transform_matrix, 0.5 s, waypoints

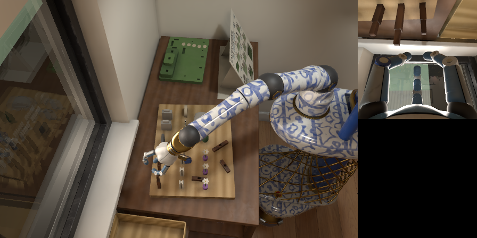R 705 395 188, 58 4 -81, 35 89 30, 30, tips 0 -23 146, 20 11 146, -20 11 146. Base. Camera 478 998 1299, 11 -60 -79, -99 -14 -4
matrix: -0.733 0.350 0.583 0.705 0.457 0.888 0.042 0.395 -0.503 0.297 -0.811 0.188; gripper: 0.030; thumb: 0.000 -0.023 0.146; index: 0.020 0.011 0.146; middle: -0.020 0.011 0.146
base: 0.000 0.000 0.000

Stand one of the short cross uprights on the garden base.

matrix: -0.737 0.318 0.597 0.693 0.437 0.898 0.060 0.408 -0.517 0.305 -0.800 0.161; index: 0.021 0.011 0.146; middle: -0.021 0.011 0.146
